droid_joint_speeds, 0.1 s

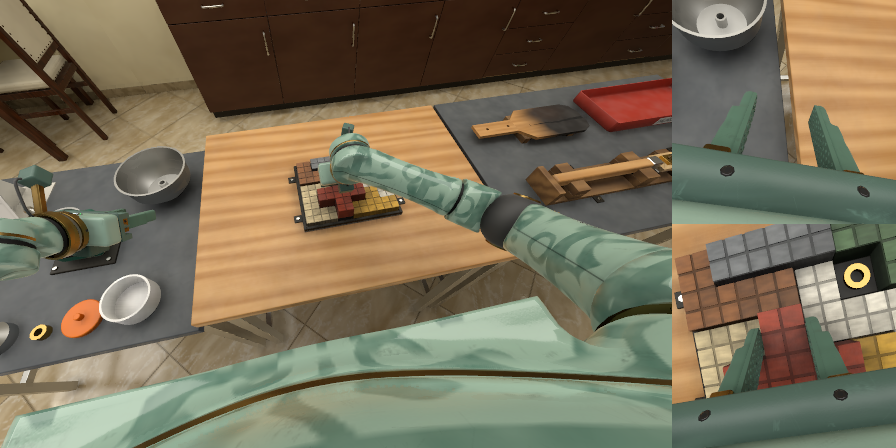R joints 48 23 -61 93 50 -96 -93, 551 -111 61, 51 0 -86, 0 -100 0, 40. L joints 77 81 -98 127 45 -45 -111, 465 327 156, 68 -17 -71, -25 -97 -1, 50. Torso joints 374. Base. Camera 120 -14 574, 50 -10 -86, -20 -98 0

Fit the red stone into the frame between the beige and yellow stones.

[-0.01, -0.02, -0.03, -0.07, -0.06, 0.08, -0.03, 0.78, 0.00, 0.00, 0.00, 0.00, 0.00, 0.01, 0.00, 0.54, 0.000, 0.000, 0.000, 0.00]
